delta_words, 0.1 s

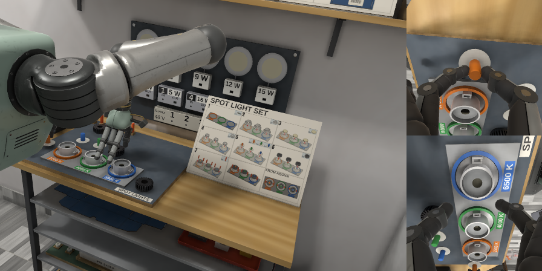R -217 518 956, -2 100 2, -30 2 -95, 57, tips 0 -38 145, 23 99 133, 0 37 147, -23 95 136. L -513 564 1073, 0 100 0, 34 0 94, 13, tips 0 18 145, 23 -96 134, 0 -13 146, -23 -94 137. Base. Camera 626, 5 41 91, 99 -13 0

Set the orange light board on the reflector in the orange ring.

R left 25 up 18 away 18 tipaway 2 cw 13 tipleft 3 open 1t500499500i500504496m500501500r500504497 L right 15 up 25 near 7 close 13t500491497i500507505m500511495r500506504 B500500500
